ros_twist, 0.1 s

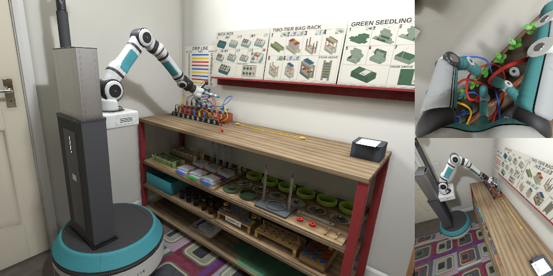R 811 -19 922, 81 -22 -54, -52 14 -84, 34, tips 0 -22 132, 113 -36 129, 14 19 132, -18 24 132, -111 -36 131. Base. Camera -622 -1312 1173, 71 65 -27, 68 -74 2

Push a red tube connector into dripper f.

twist: {linear: {x: -0.003, y: -0.003, z: -0.033}, angular: {x: 0.00, y: 0.00, z: 0.00}}
gripper: {position: 0.026}
thumb: {thumb_x: 0.000, thumb_y: 0.000, thumb_z: 0.000}
index: {index_x: 0.000, index_y: 0.000, index_z: 0.000}
middle: {middle_x: -0.015, middle_y: -0.036, middle_z: 0.005}
ring: {ring_x: 0.025, ring_y: -0.022, ring_z: 0.008}
little: {little_x: 0.000, little_y: 0.000, little_z: 0.000}
cmd_vel: {linear: {x: 0.000, y: 0.000}, angular: {z: 0.00}}
